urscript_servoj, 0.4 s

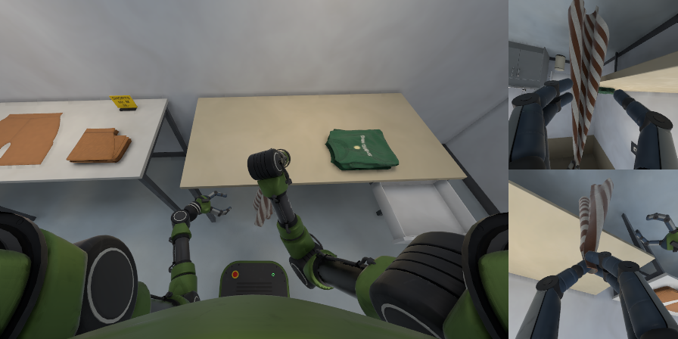R joints -34 7 131 -48 -108 -112, 479 -60 1124, 33 12 -94, -56 82 -10, 0, tips 0 -8 144, 12 -3 144, -12 3 146. L joints 20 -16 90 74 -46 160, 448 146 856, 27 -83 -48, 95 31 0, 59, tips 0 39 146, 12 -37 147, -12 -37 147. Torso joints 722. Base. Head 0 57. Camera 102 1 1714, 54 0 -84, 0 -100 0
servoj([-0.5973, 0.1256, 2.2844, -0.8426, -1.8838, -1.9572]) # right
rq_move(255) # right
set_thumb([0.000, -0.008, 0.144]) # right
set_index([0.012, -0.003, 0.144]) # right
set_middle([-0.012, 0.003, 0.146]) # right
servoj([0.3557, -0.2732, 1.5736, 1.2970, -0.8048, 2.7885]) # left
rq_move(136) # left
set_thumb([0.000, 0.039, 0.146]) # left
set_index([0.012, -0.037, 0.147]) # left
set_middle([-0.012, -0.037, 0.147]) # left
set_torso([0.722])
set_base([0.000, 0.000, 0.0000])
set_head([0.0013, 1.0018])

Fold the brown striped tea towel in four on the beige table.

servoj([-0.7301, 0.1436, 2.1931, -1.1121, -1.8547, -1.9318]) # right
set_thumb([0.000, 0.018, 0.127]) # right
set_index([0.012, -0.020, 0.133]) # right
set_middle([-0.012, -0.020, 0.133]) # right
servoj([0.3855, -0.3065, 1.6081, 1.2895, -0.7866, 2.7962]) # left
rq_move(135) # left
set_index([0.012, -0.038, 0.147]) # left
set_middle([-0.012, -0.038, 0.147]) # left
set_head([-0.0012, 1.0033])
